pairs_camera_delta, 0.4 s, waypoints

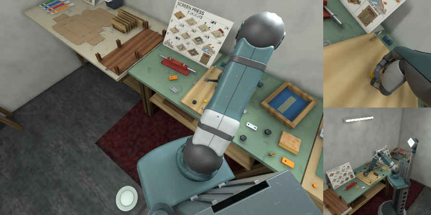R 346 -128 949, 0 49 87, 46 -77 44, 0, tips 17 39 106, 20 51 107, 6 44 70. Base. Camera 766, 0 -50 -86

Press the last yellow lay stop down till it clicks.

position x=+0 y=+4 z=+4 thumb thumb_x=+0 thumb_y=+2 thumb_z=-1 index index_x=+0 index_y=-2 index_z=-1 middle middle_x=+0 middle_y=+0 middle_z=-1 | base forward=+0 left=+0 turn_left=+0.0
